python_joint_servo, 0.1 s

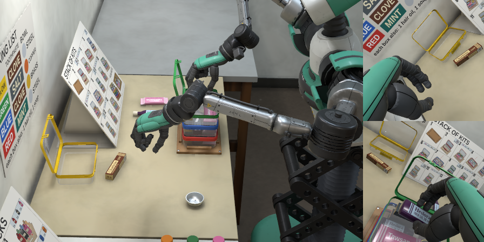R joints 130 30 -107 127 63 -78 110, 455 1 188, 16 11 -98, 98 -10 14, 25, tips 15 28 124, 24 67 125, 7 67 125, -10 43 56, -22 42 51. L joints 121 72 -104 94 95 -54 4, 597 339 206, 9 -4 -100, -94 32 -10, 15, tips 15 -32 124, 24 -62 125, 7 -62 125, -10 -40 66, -22 -39 59. Torso joints 202. Base. Camera 525 1581 1075, -1 -84 -54, -100 0 1
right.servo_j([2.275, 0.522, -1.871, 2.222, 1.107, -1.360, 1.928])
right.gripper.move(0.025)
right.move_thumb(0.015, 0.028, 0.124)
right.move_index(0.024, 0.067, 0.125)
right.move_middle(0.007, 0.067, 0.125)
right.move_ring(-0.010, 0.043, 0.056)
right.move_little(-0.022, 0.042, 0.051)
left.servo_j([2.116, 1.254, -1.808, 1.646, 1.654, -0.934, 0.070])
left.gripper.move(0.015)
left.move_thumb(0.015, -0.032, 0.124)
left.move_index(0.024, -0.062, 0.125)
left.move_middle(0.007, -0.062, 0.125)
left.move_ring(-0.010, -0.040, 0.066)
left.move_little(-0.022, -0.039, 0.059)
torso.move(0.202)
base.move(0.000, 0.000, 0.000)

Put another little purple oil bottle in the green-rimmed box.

right.servo_j([2.232, 0.525, -1.885, 2.201, 1.045, -1.269, 1.869])
right.gripper.move(0.010)
right.move_thumb(0.016, 0.048, 0.118)
right.move_index(0.023, 0.058, 0.122)
right.move_middle(0.006, 0.058, 0.121)
right.move_little(-0.021, 0.041, 0.051)
left.servo_j([2.116, 1.253, -1.808, 1.647, 1.654, -0.935, 0.071])
